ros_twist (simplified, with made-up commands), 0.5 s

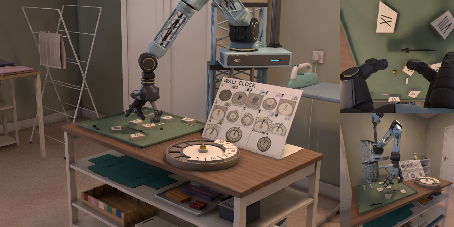R 460 -532 65, -2 -1 -100, -78 -63 2, 44, tips 0 -35 158, 30 122 159, 0 33 160, -30 125 157. Base. Camera 2712 -592 708, -96 7 -26, 7 100 0

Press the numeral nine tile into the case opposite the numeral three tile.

twist: {linear: {x: -0.245, y: -0.087, z: -0.019}, angular: {x: 0.00, y: 0.00, z: 0.18}}
gripper: {position: 0.045}
thumb: {thumb_x: 0.000, thumb_y: 0.000, thumb_z: 0.000}
index: {index_x: 0.000, index_y: 0.000, index_z: 0.000}
middle: {middle_x: 0.000, middle_y: 0.000, middle_z: 0.000}
ring: {ring_x: 0.000, ring_y: 0.000, ring_z: 0.000}
cmd_vel: {linear: {x: 0.000, y: 0.000}, angular: {z: 0.000}}
